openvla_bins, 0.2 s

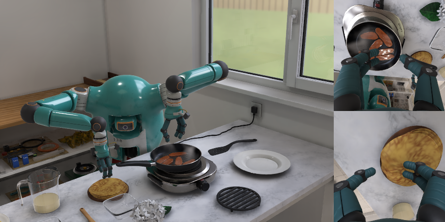R -282 283 1758, 6 96 27, 46 21 -86, 57, tips 0 -38 135, 12 36 137, -12 36 137. L 26 109 1668, -2 93 37, -73 24 -64, 45, tips 0 32 145, 12 -30 146, -12 -30 146. Base. Camera 1662, -3 -95 -32

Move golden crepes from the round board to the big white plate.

129 129 125 128 128 128 132 128 124 133 128 132 134 128 133 134 128 128 128 128 128 128 91 128 128 128 128 128 128 128 128 128 128 128 128
